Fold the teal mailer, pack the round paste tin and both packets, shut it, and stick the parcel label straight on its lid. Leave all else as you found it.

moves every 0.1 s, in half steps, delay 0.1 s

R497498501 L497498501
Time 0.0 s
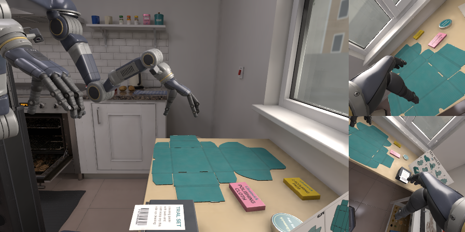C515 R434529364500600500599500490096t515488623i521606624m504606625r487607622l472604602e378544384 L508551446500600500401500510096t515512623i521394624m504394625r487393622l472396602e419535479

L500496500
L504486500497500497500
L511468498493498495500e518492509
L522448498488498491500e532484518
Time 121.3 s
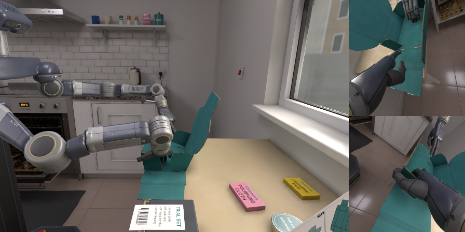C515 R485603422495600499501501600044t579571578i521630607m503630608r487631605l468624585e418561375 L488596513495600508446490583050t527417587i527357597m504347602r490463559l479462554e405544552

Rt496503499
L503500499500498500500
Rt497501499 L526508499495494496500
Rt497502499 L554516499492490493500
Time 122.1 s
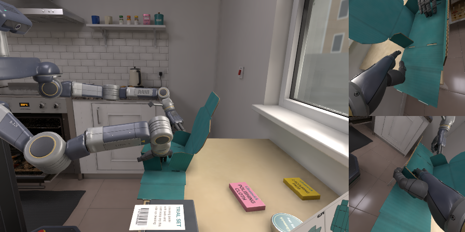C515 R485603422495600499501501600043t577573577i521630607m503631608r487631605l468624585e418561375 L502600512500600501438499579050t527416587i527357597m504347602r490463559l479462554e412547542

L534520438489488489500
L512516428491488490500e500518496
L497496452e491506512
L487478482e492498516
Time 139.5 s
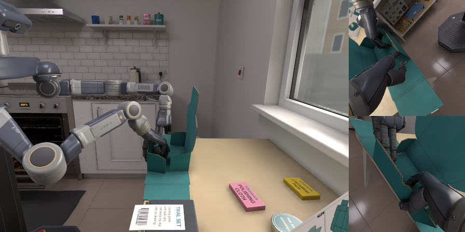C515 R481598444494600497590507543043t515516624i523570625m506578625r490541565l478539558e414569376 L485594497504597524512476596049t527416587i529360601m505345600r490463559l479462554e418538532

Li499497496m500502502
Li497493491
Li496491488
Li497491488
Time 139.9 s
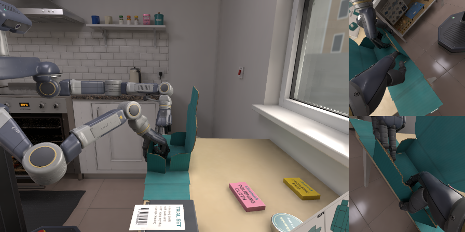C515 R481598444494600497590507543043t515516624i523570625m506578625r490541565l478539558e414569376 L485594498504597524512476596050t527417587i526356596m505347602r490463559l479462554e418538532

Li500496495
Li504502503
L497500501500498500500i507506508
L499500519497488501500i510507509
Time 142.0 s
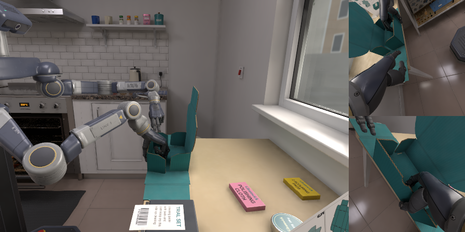C515 R481598444494600497590507543043t515516624i523570625m506578625r490541565l478539558e414570376 L473593523496599514472485595050t527417587i527356597m505347602r490463559l479462554e397542560

L436514523487470489500e402534555
L433514524485468488500e394534548
L435516520485466488500e392536537
L436518517485466488500e395540525
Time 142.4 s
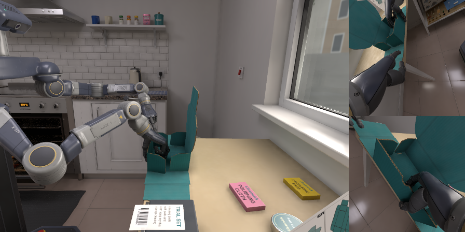C515 R481598444494600497590507543043t515516624i523570625m506578625r490541565l478539558e414569376 L462596527501600506453495588050t527417587i527356597m505347602r490463559l479462554e378548570

L443524515485468488500e397544513
L451536511485468490500
L464548506485468490500
L477558500485468488500
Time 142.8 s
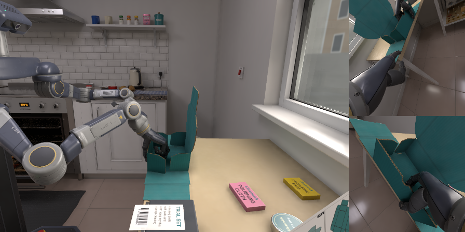C515 R481598444494600497590507543043t515516624i523570625m506578625r490541565l478539558e414570376 L450601530510599496432510573050t527417587i527356597m505347602r490463559l479462554e355558574

L486564493487468489500e438560471
L492564488487468489500e449556466
L517548489491474490500e484542475
L555522495496488494500e543518493
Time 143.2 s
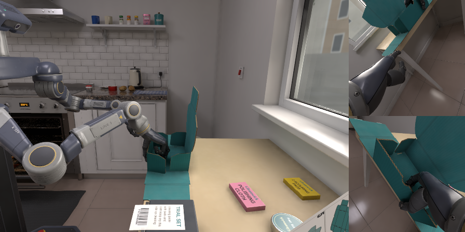C515 R481598444494600497590507543043t515516624i523570625m506578625r490541565l478539558e414569376 L447615529520597488418523552050t527416587i527356597m505347602r490463559l479462554e341571568

L562496500
L535472503502504501500
L509458504503506499500
L502452501503508497500
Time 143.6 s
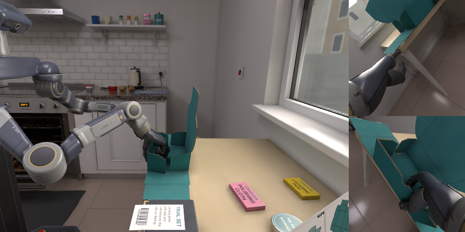C515 R481598444494600497590507543042t515516624i523570625m506577625r490541565l478539558e414569376 L457616529522597488416525548050t527417587i527356597m505347602r490463559l479462554e349572568

L504456500505508498500m499499499
L509458499506510500500m498499500
L511458498507512498500m498500500e527468514
L512460496509514499500m498499499
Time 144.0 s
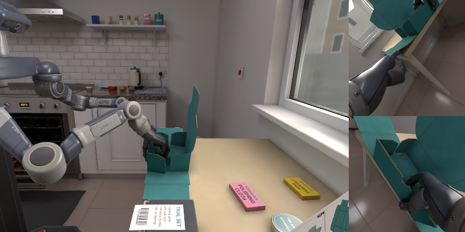C515 R481598444494600497590507543043t515516624i523570625m506578625r490541565l478539558e414569376 L458606529523597490420525554050t527417587i527356597m505347603r490463559l479462554e352567570

L513462494509514499500m499498497
L514462490509514499500m500495494
L516462491511516498500m501495493
L522462493513520499500m502495493
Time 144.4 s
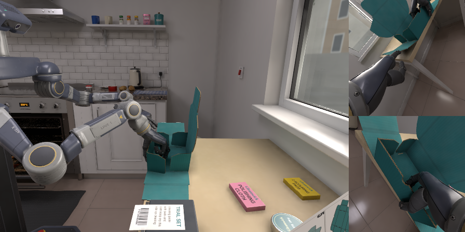C515 R481598444494600497590507543043t515516624i523571625m506578625r490541565l478539558e414569376 L461598529523597493426522564050t527417587i527356597m503347602r490463559l479462554e358561572

L526462493513524500500m503497496
L526462493513526499500m503500500
L527464491513526499500m502503504e551468496
L528466487513526499500m500506507e554466492
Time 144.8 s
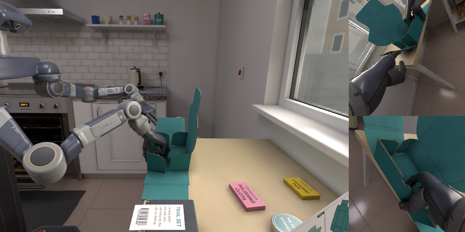C515 R481598444494600497590507543043t515516624i523571625m506578625r490541565l478539558e414569376 L466590528523597499439515578051t527416587i527356597m506344598r490463559l479462554e368555572

L532466484512526496500m498506507e553466490
L535466481513526494500m497502503e555472484
L537468480513526494500i500498497m498498498e555478480
L537472480513526494500i500497496m500497496e556478476
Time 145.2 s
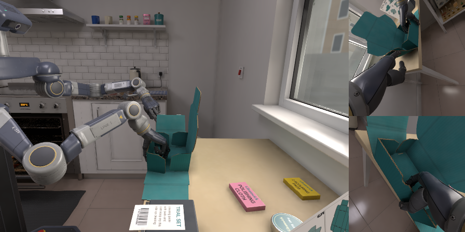C515 R481598444494600497590507543043t515516624i523571625m506578625r490541565l478539558e414569376 L473582525526596504456508589048t527417587i527358598m504350606r490463559l479462554e379548570

L537472475514526492500i500496495e555478474
L538474474512526492500i499497496e554478471
L538476467511526493500i499499499m500497497e553478467
L539478459510526495500i499501502e558476460
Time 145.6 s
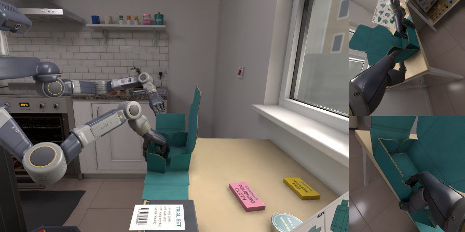C515 R481598444494600497590507543043t515516624i523571625m506578625r490541565l478539558e414569376 L483576520533594507478501598050t527417587i526354593m505348603r490463559l479462554e394542562

L539482453510526495500i500502503
L540484451510524495500m499498497
L530490460508518496500m499499498
L512494479m499500500
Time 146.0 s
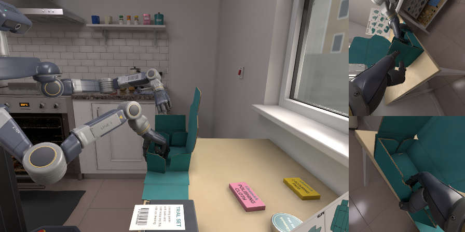C515 R481598444494600497590507543043t515516624i523571625m506578625r490541565l478539558e414569376 L492572510537593507497494600051t527417587i526356596m504345600r490463559l479462554e405538553

Lm499501501
L498500499500500500500m499502502
Lm499502502
L499500497m500502503
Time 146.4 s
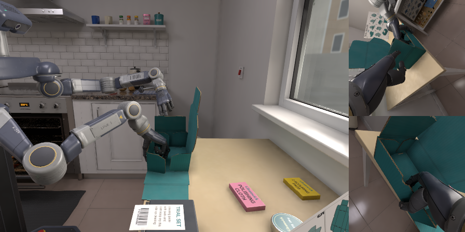C515 R481598444494600497590507543043t515516624i523571625m506579625r490541565l478539558e414569376 L493572508538592507499493600050t527416587i526356596m504347602r490463559l479462554e405538552

Lm501503504
hold
Lm502499499
L500502500m502495494
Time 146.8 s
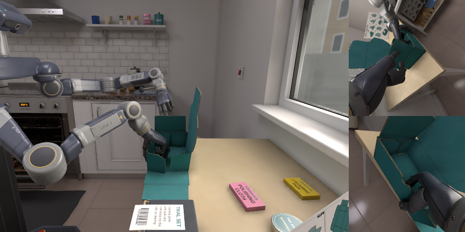C515 R481598444494600497590507543043t515516624i523571625m506579625r490541565l478539558e414569376 L493572508537593506499494600048t527416587i526356596m504351606r490463559l479462554e405538552

Lm502492490
L499500497m502490487
Lm500491488
Lm499495493
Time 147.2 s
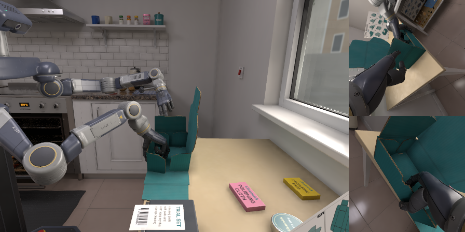C515 R481598444494600497590507543043t515516624i523571625m506578625r490541565l478539558e414569376 L493572509537593507499493600052t527416587i526356596m506343597r490463559l479462554e405538552

Lm497501501
Lm496507509
L500496489t495527526i499527522m500544530r500497507l500499505
L502492471496500499500t488563537i498556529m503563528
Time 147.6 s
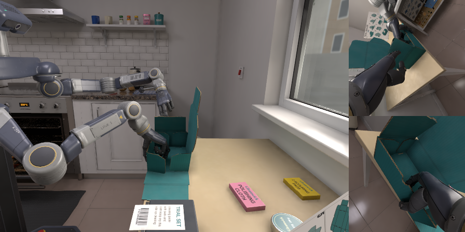C515 R481598444494600497590507543043t515516624i523571625m506579625r490541565l478539558e414569376 L493572508537592506499494600052t527417587i526356596m503343597r490463559l479462554e405538552

L503486456494502500500i498551523
L503484452491502501500i498532508e515496482
L502484449491502501500i499516501m500510500l500500501e513494483
L504486450492502499500i500512500m500512500
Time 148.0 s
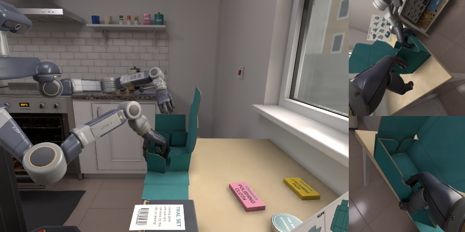C515 R481598444494600497590507543043t515516624i523571625m506579625r490541565l478539558e414569376 L494569499537593501500499600053t515478624i524413626m506406625r490460566l479461559e408537549

L504484450490502498500i500511500m500512500
L504484450489502500500i500505500m500512500
L502488449490502503500i500501500m500501500
L500498453491500507500t501487498i499506499m500503499r500500498l500500498
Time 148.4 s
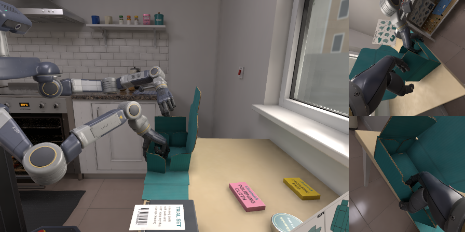C515 R481598444494600497590507543043t515516624i523571625m506578625r490541565l478539558e414570376 L494567490537593495501505600042t515480624i524425626m506421625r490460566l479461560e410538546

L498510459491500512500t502474493i499513497m500508497r500500497l501500497
L498520465491502512500t503472491i499516497m500512497e516506474
L500530472489502511500t499512502i501496501m500501502r500500502l500500502
L500538483487502512500m500496504r500500502l500500502
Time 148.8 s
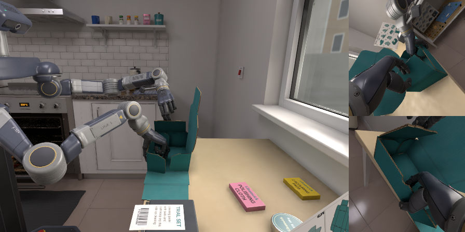C515 R481598444494600497590507543043t515516624i523571625m506579625r490541565l478539558e414569376 L494568481530595488501512599008t517457619i523437623m506431622r491460563l479461557e413539540

L500542494486502510500m500493504
L500540496486502508500i501493501m500498500
L501538498493502508500i501495501
L500532500504502508500
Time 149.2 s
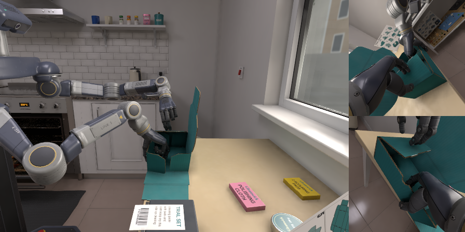C515 R481598444494600497590507543043t515516624i523571625m506579625r490541565l478539558e414569376 L494577478522595477501523597037t514479624i524427625m506427626r491460565l479461559e415546536

L497528501513502505500i500497500
L499530502516502504500
Rt500501500i500499500m500499500 L499530502514500503500t502500500
L497530501512500502500i500498500
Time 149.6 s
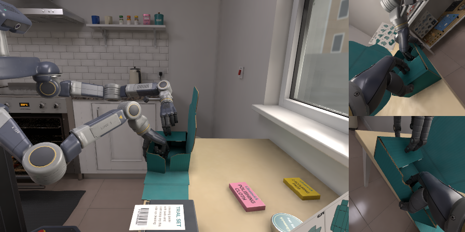C515 R481598444494600497590507543044t515516624i523571626m506579625r490541565l478539558e414569376 L494583478518597483502517599040t514480624i524424625m506427625r491460565l479461559e416545533

L494536500513500500500t501495500i500502500m500502500
L494540498511500500500t500492499i500504500m500503500r499500498l500500498e501502498
L494538498511500500500t500493499r499500497e501504496
L495536496511500500500t501493499i500503500m500504500l500500498e500508494
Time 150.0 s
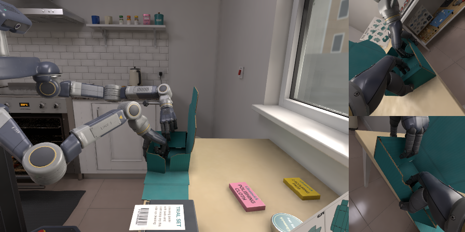C515 R481598444494600497590507543043t515517624i523571625m506578625r490541565l478539558e414569376 L494590478517598491502509600037t515478624i524425625m506427625r490460565l479461559e417546533

L494534493508500501500t501492499i500503500r500499498l500499498
Lt501492499i500502500r500499498l501499498
Lt502493499i500499500m500499500r500499498l501499498
Lt501494499i500499500m500499500l500499498
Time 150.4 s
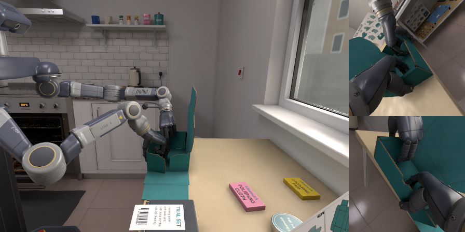C515 R481598444494600497590507543043t515517624i523571626m506578625r490541565l478539558e414569376 L493593478518598496502503600035t514480624i524429625m506431625r489458559l478460556e417546532

Lt501495500i500499500r501501501l500500499
L497514503500498500500t501495500i500499500m500499500r501502503l500500501
L499510504499498502500t502488498i500502499m500502499r500502504l501501502
L500498506t503479496i499507499m500506498
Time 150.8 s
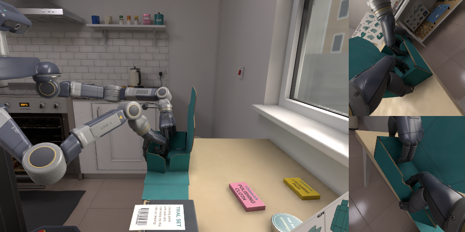C515 R481598444494600497590507543043t515517624i523571625m506578625r490541565l478539558e414570376 L493594477518598497502502600039t514482625i524427625m506429625r490457558l478460554e417546532

L503488510498500506500t503478495m500507498l501500500
L504484512t503478495i499506499m500506499r500501501
L505484510497498503500t503476494i500506499m500506499
Rt500501500 L503486510t501476494i500506499m500506499l500500499
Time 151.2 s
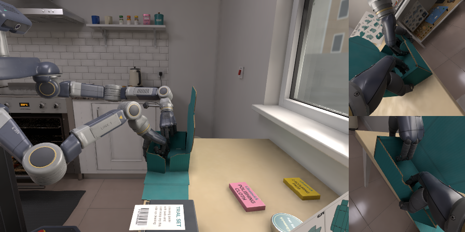C515 R481598444494600497590507543042t515517624i523571625m506577625r490541565l478539558e414570376 L493593479515599498503502600029t515477624i523432625m506434623r490457561l479460555e418545530

L501490509497498501500t500477493i500507499m500507498
L501490509t500475492i499507498m500508498
L500494504497498501500t500477492i499508498m500509497r500501499
L499494504t500478492i499509497m499510496l500499499
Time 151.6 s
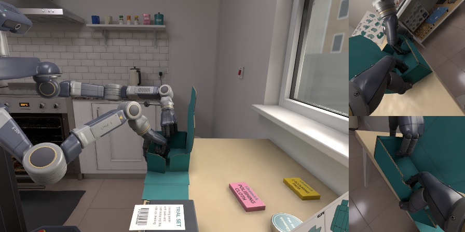C515 R481598444494600497590507543042t515517624i523571625m506577625r490541565l478539558e414570376 L494592481514599497502503600018t516469623i523436624m506437624r490457560l478460554e418545530

L499494504t500477492i499510498m499511496
Lt500476491i499511497m499513495r500500499
Lt500475490i499512496
Lt500473489i499513496m499515494l501500499
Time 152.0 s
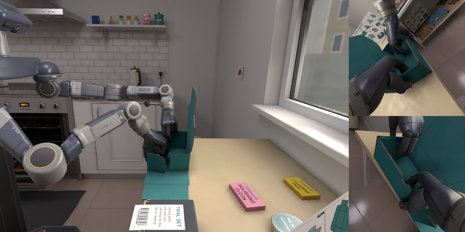C515 R481598444494600497590507543042t515517624i523571625m506578625r490541565l478539558e414570376 L494591481514599496502504600017t516468624i523436625m506437624r490458559l478459553e418545530

hold
Lt501471488i498514495m499516493r500500499
hold
Lt501469487i498515495m500517493
Lt501468486r500500499
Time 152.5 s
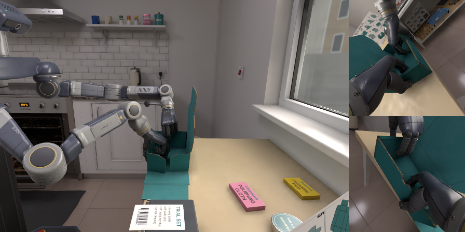C515 R481598444494600497590507543042t515517624i523571625m506578625r490541565l478539558e414570376 L494591481514599496501504600016t515468624i524437625m505437625r490458558l479459552e418545530

Lt501467485m499518492l500499499
Lt501467484i497516494
L497496503500500500500t501466484i497517494m499519491r500499499
L499496504496500500500t502465483i497517493m500519490
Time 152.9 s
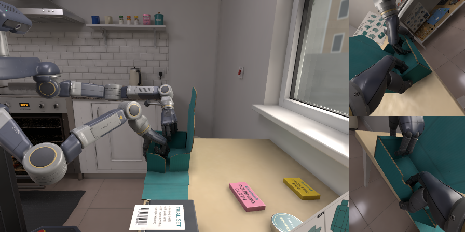C515 R481598444494600497590507543042t515517624i523571625m506578625r490541565l478539558e414570376 L494591481514599495501504600016t515467624i523437625m505437625r490457557l478458552e418545531

L500496504489500500500
L499496504487500500500
L499494504487500500500
L500494504487500500500
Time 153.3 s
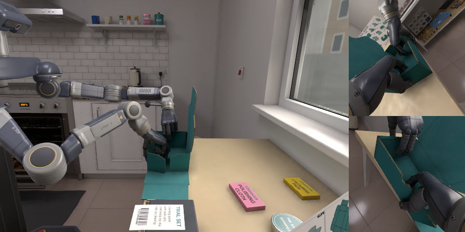C515 R481598444494600497590507543042t515517624i523571625m506578625r490541565l478539558e414570376 L494591481514598489502511599013t515467624i523439624m504439624r490456557l478458551e417546531

L500494504485498499500t502464482m501517491r500501499l500500499
L500494504485498499500
L499494504487498501500
L499494502
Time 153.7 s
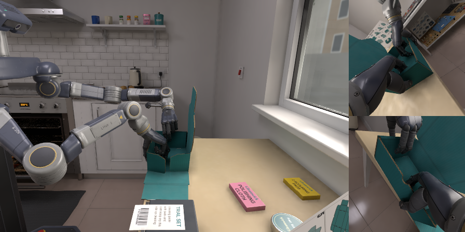C515 R481598444494600497590507543042t515518624i523572626m506578625r490541565l478539558e414569376 L494591481514597480502519598013t515467624i523439624m506439624r490456557l478458551e417548532

L499494502496500500500t501464482i499513495
hold
hold
hold
L499494502491498501500
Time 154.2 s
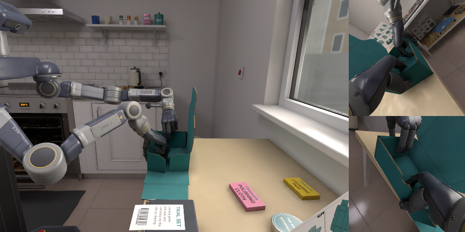C515 R481598444494600497590507543042t515518624i523572626m506578625r490541565l478539558e414570376 L494591481514597479503521598013t515467624i524439624m506440624r490456557l478458551e417549531

L499494504487498501500
L499494504485498501500
L499496504485498501500
L497496503483500500500
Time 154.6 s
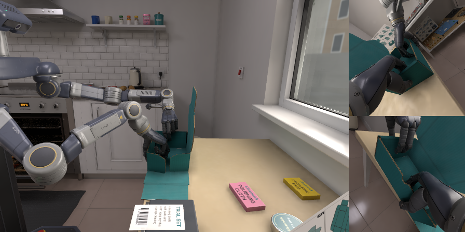C515 R481598444494600497590507543042t515518624i523572626m506578625r490541565l478539558e414570376 L495591482514595472502528596013t515467624i524440624m506439625r490456557l478458551e416551531

Rt500495500i500505500m500504500 L497496503483500500500
Ri500510500 L497496503484498503500
L497494503484498503500
Ri500508500m500501501r500500501l500500502 L497496501
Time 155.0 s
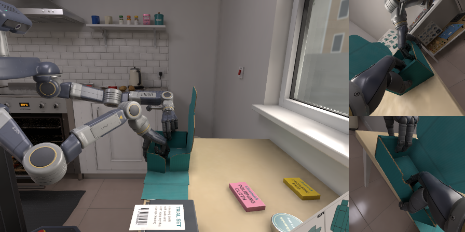C515 R481598444493600497590507543049t515514624i523575625m506580624r490541565l478539558e414570376 L495591482514592463502537593013t514467624i524439624m506439625r490456557l478458551e416553531

Rt500498500i501509500m501502501
Ri501510500
Ri501509500m501503501
Ri500508500
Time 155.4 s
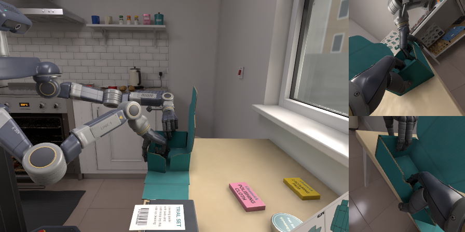C515 R481598444494600497590507543053t515512624i524580625m507581625r490541566l478539560e414570376 L495591482514591461502539592013t514467624i524439624m506439625r490456557l478458551e416553531

Ri500508501m500504502
hold
hold
Rm500504501 L496494499
Rm500505501 L494492498
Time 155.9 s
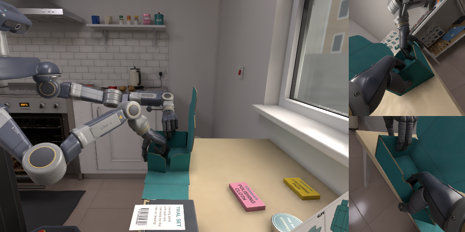C515 R481598444494600497590507543055t515512624i524582625m506581625r490541566l478539560e414570376 L495591482514591461502539592013t514467624i524439624m506439625r490456557l478458551e416553530

hold
hold
hold
R496494499m500506501 L497496497
R496480499
